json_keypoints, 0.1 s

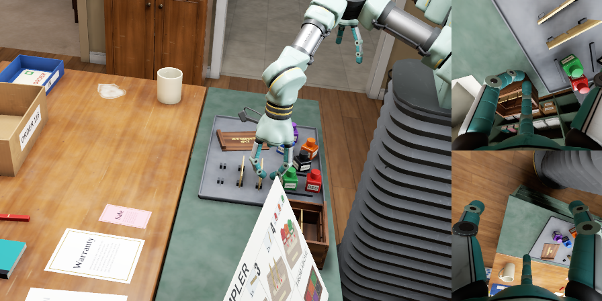R 380 -174 1020, 0 0 -100, 0 100 0, 142, tips 0 -82 147, 71 41 147, -71 41 147. L 476 373 907, -2 10 -100, 15 -98 -10, 76, tips 0 112 126, 11 -7 146, -12 -7 146. Base. Camera 394 1377 1635, 15 -81 -56, -96 -25 10
{"right": {"points": [380.1, -174.5, 1140.4, 379.5, -255.5, 1020.3, 380.0, -93.4, 1020.4], "thumb": [0.0, -81.8, 146.7], "index": [70.7, 40.8, 146.7], "middle": [-70.7, 40.8, 146.7]}, "left": {"points": [477.9, 360.9, 1026.8, 482.9, 325.3, 902.7, 468.7, 419.9, 912.1], "thumb": [0.0, 111.6, 126.2], "index": [11.5, -6.5, 146.4], "middle": [-11.6, -6.7, 146.4]}, "base": [0.0, 0.0, 0.000]}

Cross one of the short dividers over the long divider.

{"right": {"points": [380.1, -174.6, 1140.5, 379.5, -255.4, 1020.4, 380.0, -93.3, 1020.6]}, "left": {"points": [528.7, 307.5, 1021.9, 534.9, 270.1, 898.4, 519.8, 364.6, 906.3], "thumb": [0.0, 111.3, 126.7], "index": [11.0, -6.4, 146.7], "middle": [-11.5, -6.0, 146.7]}, "base": [-0.1, -0.1, 0.000]}
